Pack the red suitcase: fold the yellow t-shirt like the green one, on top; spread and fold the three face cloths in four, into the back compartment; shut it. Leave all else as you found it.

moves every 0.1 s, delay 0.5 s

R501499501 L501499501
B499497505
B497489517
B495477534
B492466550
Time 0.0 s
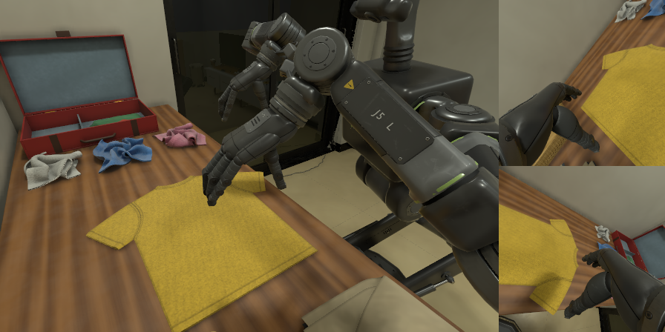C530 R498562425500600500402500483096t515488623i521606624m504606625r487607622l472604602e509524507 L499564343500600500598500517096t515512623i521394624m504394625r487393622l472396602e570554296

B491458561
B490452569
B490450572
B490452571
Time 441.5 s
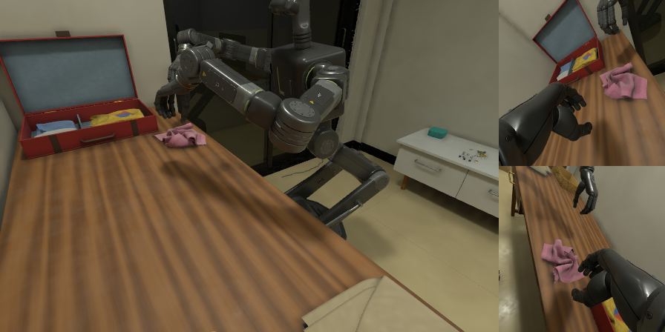C530 R433574539498600490479490403036t515521624i521573625m504572625r488573622l473575609e476546631 L443574457488599509579515441034t515478624i521429626m504429625r487428622l472426609e526557393

Lt500529499i502470499m502471501r502530464l507533477
Lt500526497i502479497m502472499r502524451l506532459
Li501487497r502512464l503517459
Ll500503473
Lr500500497l500499489
Lr500499496l500500495
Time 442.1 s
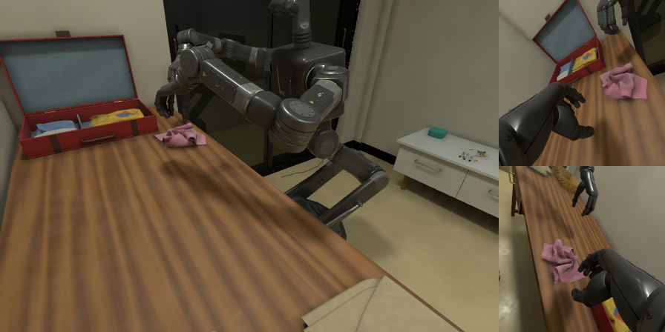C530 R433574539498600490479490403036t515521624i521573625m504572625r488573622l473575609e476546631 L443574457488599509579515441062t515492627i522412628m504417627r488442613l474436607e526557393

hold
Lr500500498l500500499
L500500503499501499500t500490502i500509501m500505500r500500499
L498503509497502497500t500484502i500515501m500511500
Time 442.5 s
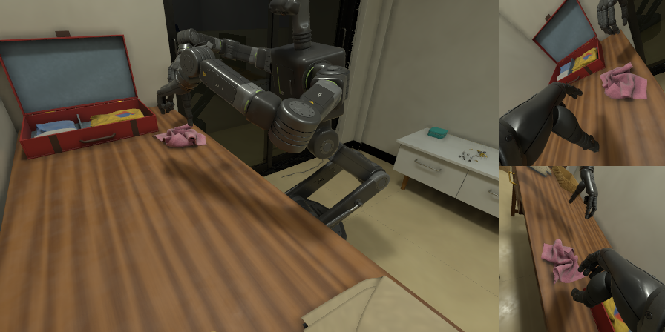C530 R433574539498600490479490403036t515521624i521573625m504572625r488573622l473575609e476546631 L443574457488599509579515441096t515512623i523395625m506394626r490461570l478461563e526557393

L496507517495503495500t500484501i500515501m500511500r500500499
L493511525493505493500t500489500i500512500m500511500
L492512529492506492500t500491500i500512500m500512500
L491513531491506492500t500488500i500511500m500512500
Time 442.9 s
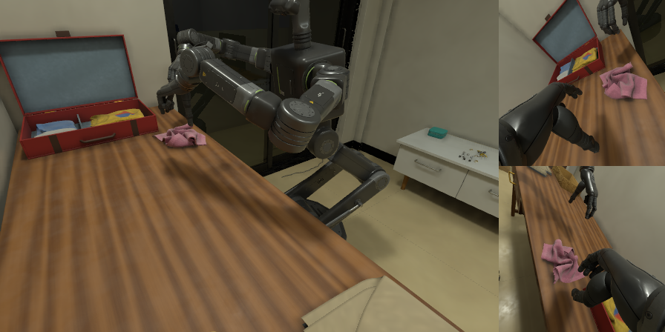C530 R433574539498600490479490403036t515521624i521573625m504572625r488573622l473575609e476546631 L443574457488599509579515441096t515513623i523394624m506394626r490460567l478461559e526557393

L492512530491506492500t500487500i500512500m501512500
L493513530491506491500t500490500i500510500m501512500
L493512529491506491500t500492500i500505500m500512500
L492514530491506492500t500498500i500503500m500506500
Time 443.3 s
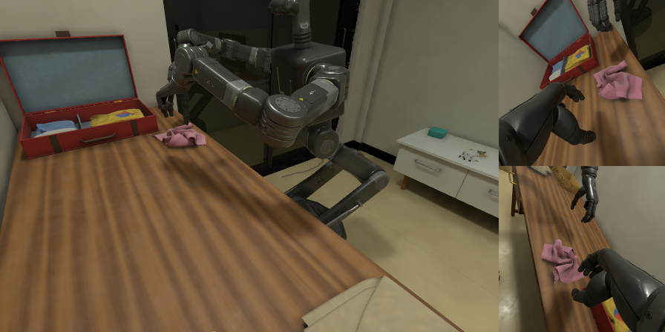C530 R433574538498600490479490403036t515521624i521573625m504572625r488573622l473575609e476546631 L441578464496600502577504436070t515495625i523413625m506407626r490460566l478461560e519556397

L492513530491506492500t500497500m500504500e473492538
L492513530491506492500t500497499i500503499m500502499r500500499e475492540
L492513529491506492500t500498500i500501500m500501500r500500499e477493542
L492514529491507492500r500499500
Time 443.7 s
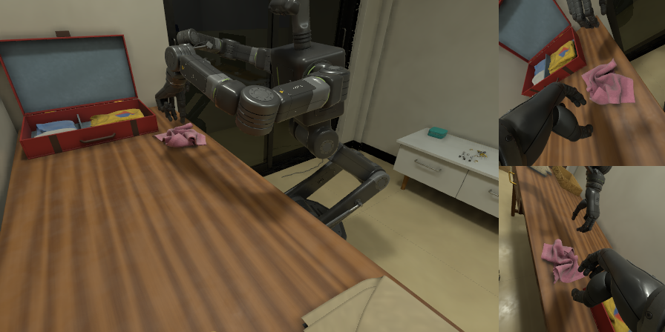C530 R433574539498600490479490403036t515521624i521573625m504572625r488573622l473575609e476546631 L438582474506599491572489431045t515482625i523425626m507421626r490460566l478461560e506553409

L493511525493506493500r500500501
L496508520495504494500
L498505511496502497500
L500502505498501499500
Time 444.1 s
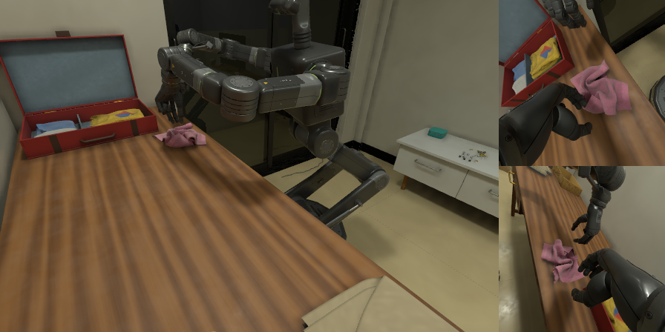C530 R433574539498600490479490403036t515521624i521573625m504572625r488573622l473575609e476546631 L435589487518595476562470428034t515478624i523429625m506429625r490460566l478461560e495550424

Lr500500499
hold
hold
hold
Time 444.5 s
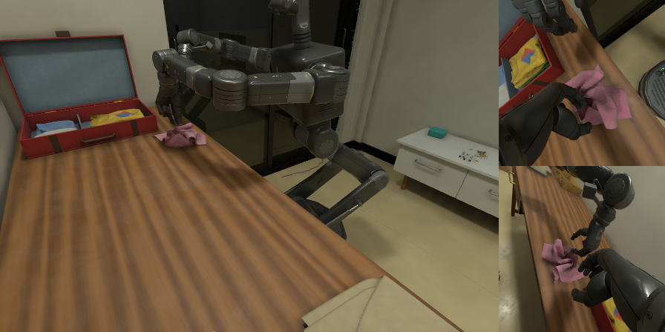C530 R433574539498600490479490403036t515521624i521573625m504572625r488573622l473575609e476546631 L432593496525590466553457427034t515478625i523429625m506428626r490460567l478461560e488549440

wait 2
L499499500499502499500
L497500500498504498500
L496504501496506498500e496494516
L496507501495507497500e496492519
L496510500494508497500e496495521
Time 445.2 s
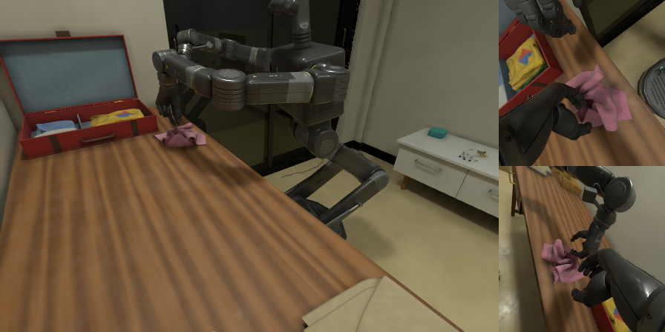C530 R433574539498600490479490403036t515521624i521573625m504572625r488573622l473575609e476546631 L432594496525590465553456427034t515478625i523429625m506428626r490460566l478461560e487549442

L497513500494508497500
L500515500495507498500
L501516499496506498500
L502516498
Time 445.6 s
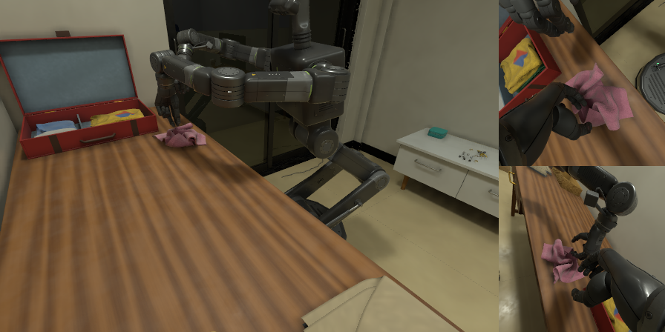C530 R433574539498600490479490403036t515521624i521573625m504572625r488573622l473575609e476546631 L431594497526588461549453426034t515478625i523429625m506428626r490460566l478461560e486548446

L503515497
L504512497
L503508498500500500500
L502504499
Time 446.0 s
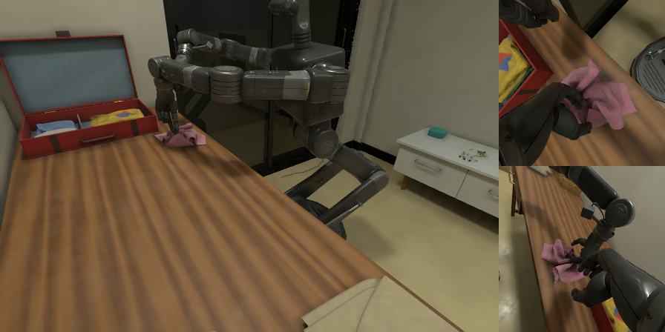C530 R433574539498600490479490403036t515521624i521573625m504572625r488573622l473575609e476546631 L429600497524584451538445425034t515478625i523429625m506428626r490460566l478461560e485548453

hold
Lm500499500
Li501499500
hold
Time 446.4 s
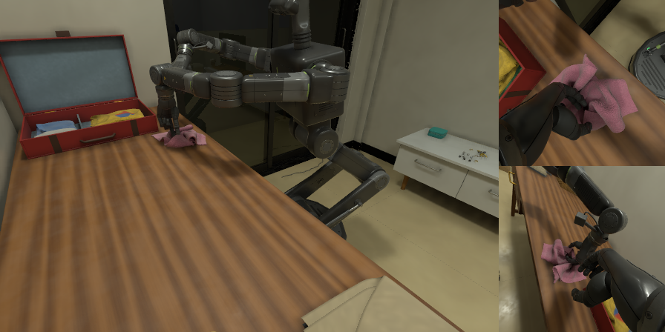C530 R433574539498600490479490403036t515521624i521573625m504572625r488573622l473575609e476546631 L430606496524583449536444425034t515478625i523429625m506429625r490460566l478461560e485552453

L502500498t500494500i500505500m500504500
L502501498
L503501497t500494500i500505500m500504501
L503500497t500494500i500505500m500504501
L504500496t500495500i500505500m500505500
L503499497t500495500i500505500m500506500
